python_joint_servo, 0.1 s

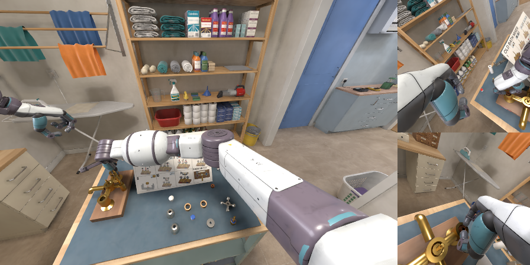R joints 81 -3 -92 75 43 -61 58, 668 354 103, 0 1 -100, 86 51 1, 6, tips 25 39 133, 27 74 135, 9 56 78. L joints 76 68 -53 85 93 -70 -20, 720 503 341, -1 0 -100, -84 54 1, 3, tips 25 -41 133, 27 -75 136, 9 -54 93. Torso joints 560. Base. Camera 125 -16 706, 79 -15 -59, -18 -98 0
right.servo_j([1.422, -0.054, -1.612, 1.311, 0.742, -1.068, 1.016])
right.gripper.move(0.006)
right.move_thumb(0.025, 0.039, 0.133)
right.move_index(0.027, 0.074, 0.135)
right.move_middle(0.009, 0.056, 0.078)
left.servo_j([1.322, 1.186, -0.926, 1.480, 1.615, -1.219, -0.357])
left.gripper.move(0.003)
left.move_thumb(0.025, -0.041, 0.133)
left.move_index(0.027, -0.075, 0.136)
left.move_middle(0.009, -0.054, 0.093)
torso.move(0.560)
base.move(0.000, 0.000, 0.000)

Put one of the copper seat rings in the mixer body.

right.servo_j([1.418, -0.057, -1.614, 1.301, 0.742, -1.064, 1.012])
right.gripper.move(0.000)
right.move_thumb(0.025, 0.045, 0.130)
right.move_index(0.027, 0.070, 0.133)
right.move_middle(0.009, 0.055, 0.079)
left.servo_j([1.322, 1.185, -0.926, 1.478, 1.615, -1.220, -0.359])
left.move_middle(0.009, -0.055, 0.093)
